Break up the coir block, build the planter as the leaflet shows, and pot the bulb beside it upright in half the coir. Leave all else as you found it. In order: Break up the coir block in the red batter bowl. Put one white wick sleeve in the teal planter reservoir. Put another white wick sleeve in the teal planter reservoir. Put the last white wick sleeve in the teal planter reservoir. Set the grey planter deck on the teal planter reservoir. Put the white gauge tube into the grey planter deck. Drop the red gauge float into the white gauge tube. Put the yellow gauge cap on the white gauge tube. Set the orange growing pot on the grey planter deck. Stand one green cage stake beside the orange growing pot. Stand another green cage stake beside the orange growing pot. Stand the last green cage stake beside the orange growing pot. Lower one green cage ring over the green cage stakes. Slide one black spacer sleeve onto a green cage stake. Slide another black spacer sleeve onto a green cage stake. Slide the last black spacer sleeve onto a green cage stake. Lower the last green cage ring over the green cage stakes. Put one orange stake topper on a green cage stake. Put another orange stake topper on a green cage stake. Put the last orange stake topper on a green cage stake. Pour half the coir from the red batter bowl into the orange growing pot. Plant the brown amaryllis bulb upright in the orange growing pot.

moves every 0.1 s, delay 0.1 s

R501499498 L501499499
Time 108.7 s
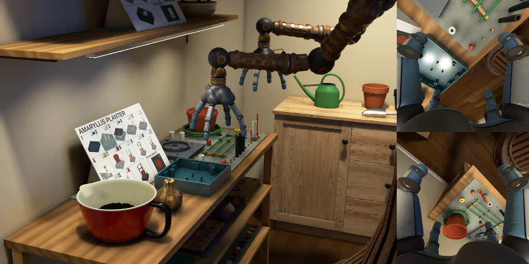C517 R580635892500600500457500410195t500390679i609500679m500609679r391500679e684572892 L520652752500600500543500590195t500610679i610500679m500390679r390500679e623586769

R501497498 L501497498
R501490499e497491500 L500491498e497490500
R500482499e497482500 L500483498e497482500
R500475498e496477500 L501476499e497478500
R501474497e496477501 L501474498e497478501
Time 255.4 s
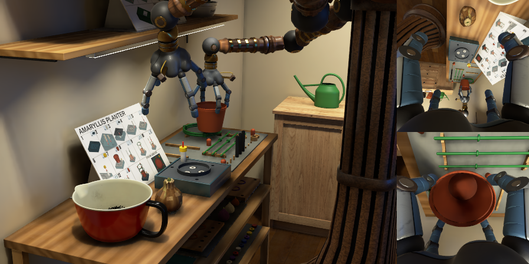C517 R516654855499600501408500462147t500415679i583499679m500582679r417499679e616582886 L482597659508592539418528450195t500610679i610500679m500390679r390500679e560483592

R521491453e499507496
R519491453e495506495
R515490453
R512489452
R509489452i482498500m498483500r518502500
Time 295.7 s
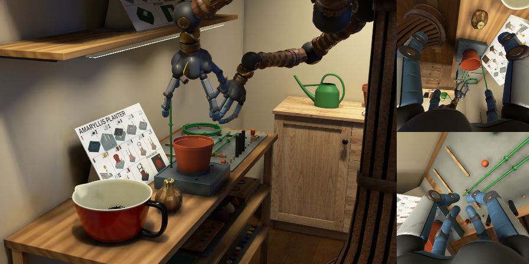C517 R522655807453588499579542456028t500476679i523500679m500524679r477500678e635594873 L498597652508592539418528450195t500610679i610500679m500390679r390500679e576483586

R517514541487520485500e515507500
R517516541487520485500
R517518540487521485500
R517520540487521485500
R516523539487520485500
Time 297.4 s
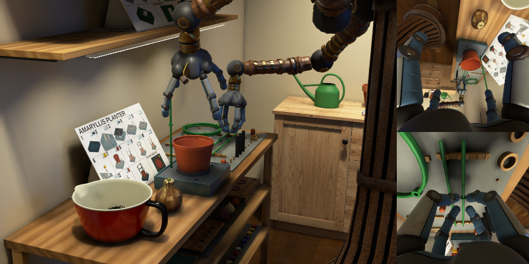C517 R537678842491597477539483410028t500476679i523500679m500524679r477500678e647602871 L498597652508592539418528450195t500610679i610500679m500390679r390500679e576483585

R501499501
hold
R502501501
R502509500
R503518500
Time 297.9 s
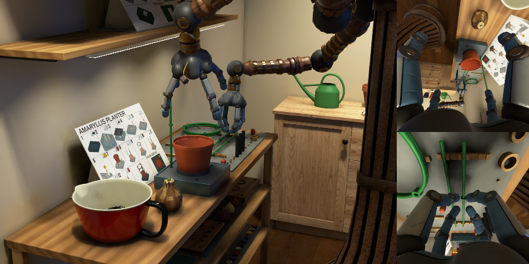C517 R537678842491597477539483410028t500476679i523500679m500524679r477500678e647602871 L498597652508592539418528450195t500610679i610500679m500390679r390500679e576483585

R503520501
R503517501
R502513501
R501510500t500503500i498500500m500498500r502500500
R501505500t500505500i496500500m500496500r504500500
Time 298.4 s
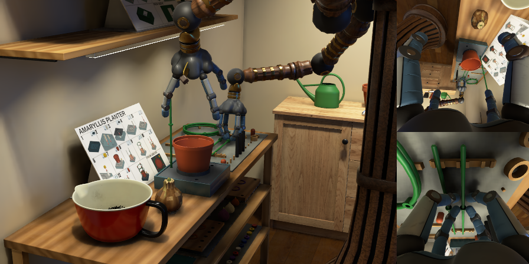C517 R538688842491597477539482410028t500476679i523500679m500524679r477500678e647606868 L498597652508592539418528450195t500610679i610500679m500390679r390500679e576483585

Rt500505500i495500500
Rt500505500i495500500m500495500r505500500
Rt500505500i495500500m500495500r505500500
Rt500505500i495500500m500495500r505500500
Rt500500499i499500500m500495500r505500500
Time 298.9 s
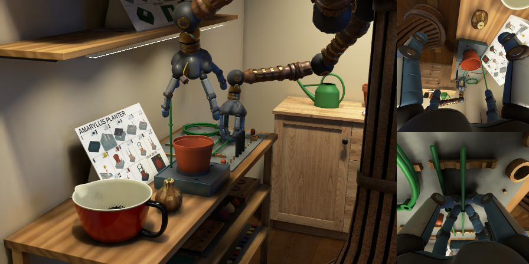C517 R538689842491597477539483410015t500483679i518500679m500518679r482500679e647606868 L498597652508592539418528450195t500610679i610500679m500390679r390500679e576483585

Rt500502498i497499498m500497498r503500498
Rt500506496i491499495m500492495r507500495
Rt500511495i485499492m499487492r512500492
Rt500511494i484500491m499486492r513501492
Rt500510495i486499492r512501494
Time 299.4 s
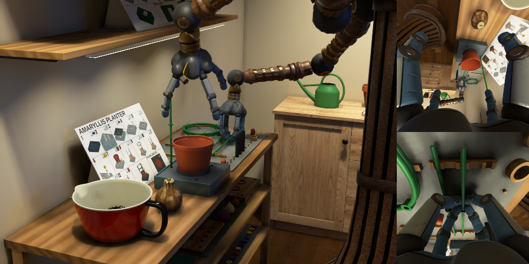C517 R538689842491597477539483410011t500485678i516501678m501516678r486499677e647606868 L498597652508592539418528450195t500610679i610500679m500390679r390500679e576483585

R502497500i486498492
R502483500e498492506
R501469500r510502494e498486511
R501463500
R501463497501498501500
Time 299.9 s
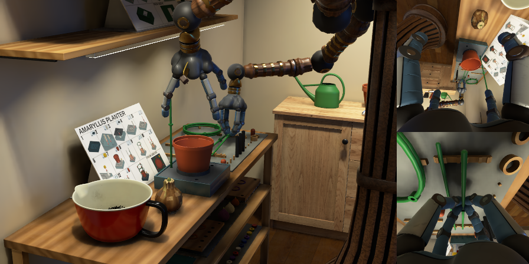C517 R538680842490597478539483410009t500487678i515502678m502515678r487499677e648603870 L498597652508592539418528450195t500610679i610500679m500390679r390500679e576483585

R502466484504494504500i487496493m497488493r509503495
R503469470507489508500
R503472462509485510500
R503473460510484511500i487494493r509504495
R502474459510484511500
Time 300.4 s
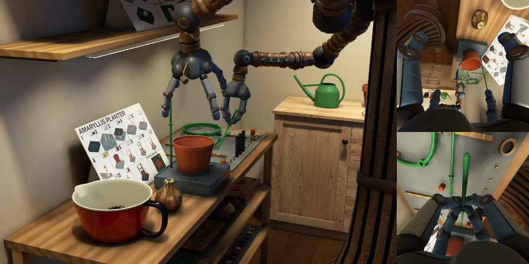C517 R538664831483597486554497416008t500487678i514502678m501514678r487499677e649599874 L498597652508592539418528450195t500610679i610500679m500390679r390500679e576483585

R502474459509484511500
R501476458509484511500
R500477458510484511500
R499478457510484511500
R498480457509484511500i487493492m497488493r509505495
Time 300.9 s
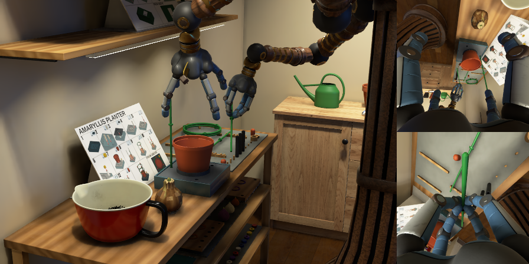C517 R537650808465594497574526438008t500487678i514502678m501514678r487499677e643595875 L498597652508592539418528450195t500610679i610500679m500390679r390500679e576483585

R496482457509484512500
R495483456510484512500
R494484456510484511500
R493485456510484511500
R492486455509484512500e464495483
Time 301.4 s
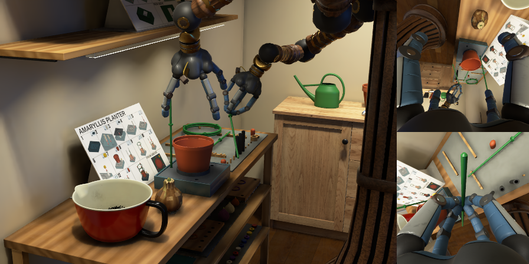C517 R533639781444583501580554474008t500487678i514501678m501514677r487499677e626591871 L498597652508592539418528450195t500610679i610500679m500390679r390500679e576483586

R492486455509484512500e465495481
R492486456510484511500e464493480
R492485456510484512500t501508495i487492492m496488493r508506495e463490479
R492486456509484512500e464488478
R492486456510484512500e466488477
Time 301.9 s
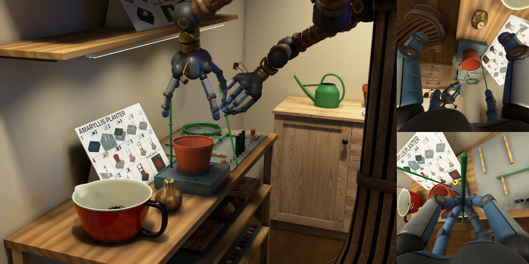C517 R527632758429571497570571506008t500487678i514501678m501514677r487499677e605586861 L498597652508592539418528450195t500610679i610500679m500390679r390500679e576483586

R491486456510484511500
R491486456509484511500
R492486456509484512500
R492486457510484512500
R492486457510483511500t501509496i487491492m495488493r508507496
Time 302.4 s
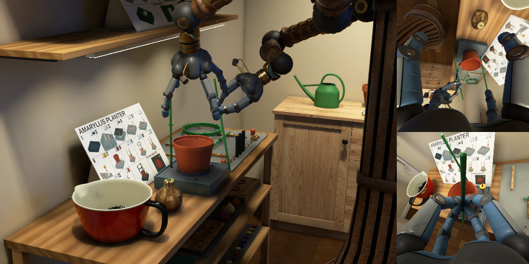C517 R521624733418556486547579539008t500486678i514501678m501514677r487499677e586578847 L498598652508592539418528450195t500610679i610500679m500390679r390500679e576483586

R491486457510483511500t501509496
R489487458509484512500t501509495
R486489461509484512500t501509495
R478494467510484511500t501509494
R470499474510484510500t501509495
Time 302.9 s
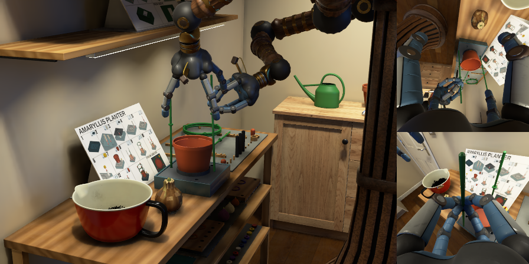C517 R514617708414541470514576564008t500487678i514501678m501514677r487500677e572566832 L498597652508592539418528450195t500610679i610500679m500390679r390500679e576482586

R470507483508486509500t501509495m494488493
R476514491505490507500t501509495
R488511497502494503500t501509495
Rt501509495
R501500503500500500500t502509495
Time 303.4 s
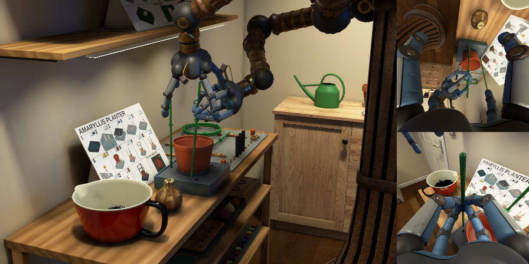C517 R501621698417534456488566574008t500486678i514501678m501514677r487500677e568560826 L498598652508592539418528450195t500610679i610500679m500390679r390500679e576482586

Rt502509495e501504500
Rt502509495
Rt502509494
Rt502509494
R501500501501500498500t502509495
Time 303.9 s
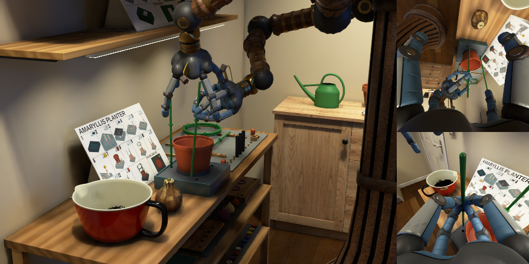C517 R501621699417534456488566574008t500486678i514501678m501514677r487500677e568561827 L498597652508592539418528450195t500610679i610500679m500390679r390500679e576482586

R501501500502500495500t502509495
R501501500502500494500t502509495
R501501501502500495500t502509495
R501500501501500497500t502509495
R502499500t502509495
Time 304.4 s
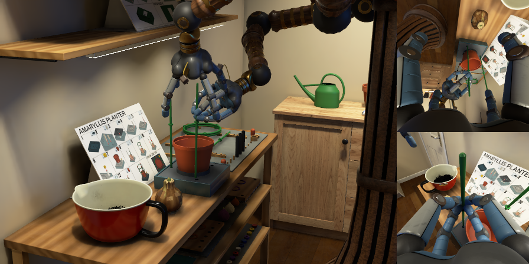C517 R500622699420542457494565576008t500486678i514501678m501514677r487500677e567556826 L498597652508592539418528450195t500610679i610500679m500390679r390500679e576482586

Rt502509495
Rt502509495
Rt502509495m494488493
Rt502509495
Rt502509495
R502499500t502509495
Rt502509495m493488493
Rt502509495
Rt502509495
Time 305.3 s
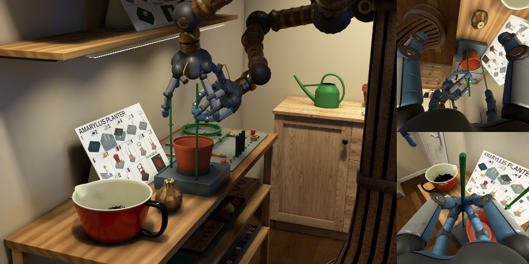C517 R501622699420543457494565576008t500486678i514501678m501514677r487499677e567555826 L498597652508592539418528450195t500610679i610500679m500390679r390500679e576482586

Rt502509495
R502500501t502509495
R502503503t502509495
R502506503t502509495
R502508502t502509495
R502510501t502509495
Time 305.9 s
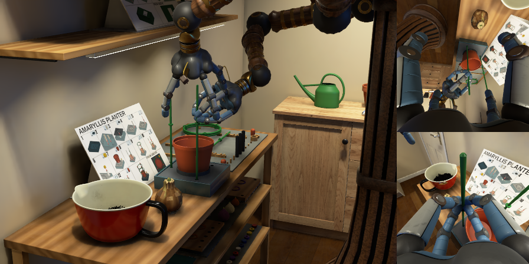C517 R501624699420542457494565576008t500486678i514501678m501514677r487499677e567556826 L498597652508592539418528450195t500610679i610500679m500390679r390500679e576482586

R501513501t502509495
R501511500t502509495
R502504500t502509495
Rt502509495
Rt502509495
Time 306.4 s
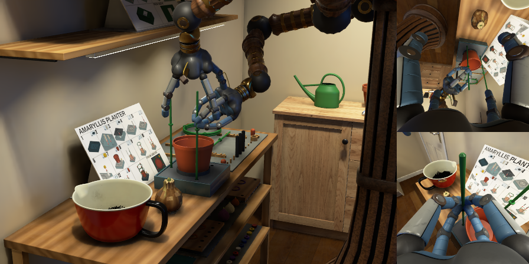C517 R501629699420542457494565576008t500486678i514501678m501514677r487500677e568560826 L498597652508592539418528450195t500610679i610500679m500390679r390500679e576482586

Rt502509495
R501502500t502510495i487491493
R501509500t502510495
R502510501t501505498i494496497m496494497r504504498
Rt500500499i500500499m500499500r501500500
Rt500499500i501500500m500501500r499500500
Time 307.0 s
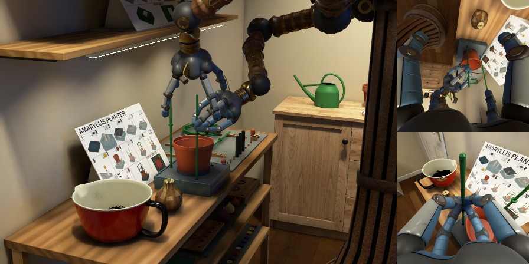C517 R501632699420543457494565576009t500486678i514501678m501514678r487499677e568562825 L498597652508592539418528450195t500610679i610500679m500390679r390500679e576482586

R502499500t500498500i501499500m500502500r498500500
Rt500498499i502499499m499502499r497501499
Rt500497499i503499499m499503499r497501499
Rt500494500i506499500m498506500r493501501
Ri505499501m499506501
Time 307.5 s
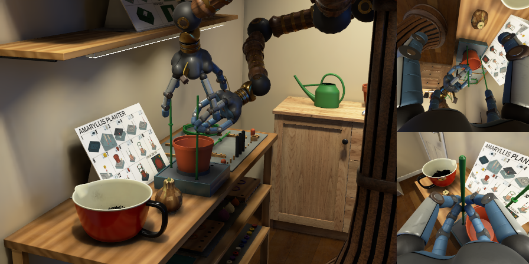C517 R501633699420542457494565576016t500482678i518501677m501518677r484499677e568563825 L498597652508592539418528450195t500610679i610500679m500390679r390500679e576482586

Rm499504502
hold
R501500500500500501500i501500501r499500501
R500502500499500504500
R500504499498500505500
